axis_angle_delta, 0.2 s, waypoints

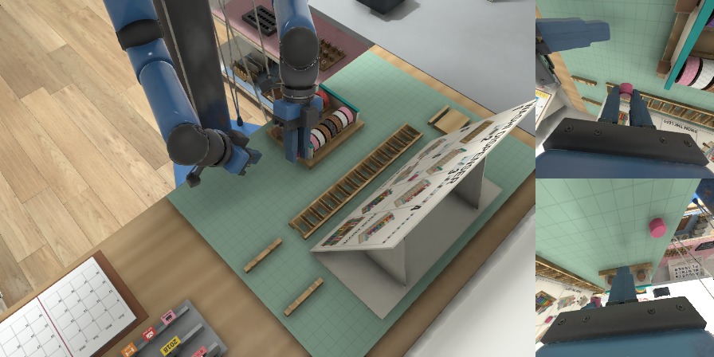R 394 -177 76, 0 64 -77, -100 0 1, 0. L 474 -121 113, 31 -32 -89, 15 95 -29, 21. Base. Camera 856 -507 832, -44 34 -83, 67 74 -5

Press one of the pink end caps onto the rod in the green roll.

right position: -2.3 3.8 -1.5; rotation: 0.93 -0.30 -0.19 0.2
left position: -1.1 2.5 0.5; rotation: -0.35 0.68 0.65 9.2; gripper: 0.0
base: 0.0 0.0 0.0
